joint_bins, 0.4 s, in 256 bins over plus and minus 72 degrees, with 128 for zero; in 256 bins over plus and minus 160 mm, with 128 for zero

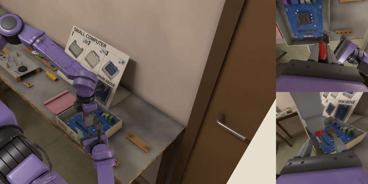R joints 14 73 129 125 137 17 -95, 413 -110 89, 39 87 -31, 91 -41 0, 68. L joints 113 -4 68 87 92 83 43, 411 -110 158, 0 0 -100, -26 -97 0, 24. Torso joints 753. Base. Camera -56 -701 974, 60 45 -66, 65 -75 8

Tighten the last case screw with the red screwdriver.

128 128 128 128 128 128 128 185 128 128 128 128 128 128 147 32 128 128 128 128
